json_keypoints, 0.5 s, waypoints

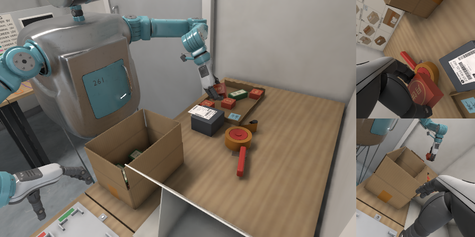R 404 -390 204, 1 19 -98, 14 97 19, 96, tips 15 -12 123, 21 106 124, 4 106 125. L 495 247 215, 30 60 -74, -45 77 45, 54, tips 15 -11 124, 21 -80 125, 4 -80 125. Base. Camera 842 -489 645, -50 65 -57, 82 57 -6
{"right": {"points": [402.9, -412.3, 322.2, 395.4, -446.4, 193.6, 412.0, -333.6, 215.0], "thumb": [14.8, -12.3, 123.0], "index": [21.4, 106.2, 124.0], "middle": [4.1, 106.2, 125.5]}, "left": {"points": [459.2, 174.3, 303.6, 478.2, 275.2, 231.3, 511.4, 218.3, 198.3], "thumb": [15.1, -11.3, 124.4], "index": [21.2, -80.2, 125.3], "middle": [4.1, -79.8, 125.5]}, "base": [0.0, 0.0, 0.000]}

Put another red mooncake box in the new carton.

{"right": {"points": [402.3, -413.0, 322.2, 395.4, -446.1, 193.3, 411.9, -333.5, 215.7], "thumb": [14.8, -12.6, 123.1], "index": [21.4, 106.2, 124.1], "middle": [4.1, 106.4, 125.4]}, "left": {"points": [395.6, 61.8, 377.4, 449.7, 102.5, 274.0, 463.7, 45.4, 275.6], "thumb": [16.1, -27.5, 122.5], "index": [21.2, -69.1, 124.1], "middle": [4.2, -72.8, 124.3]}, "base": [-0.2, -0.5, 0.000]}
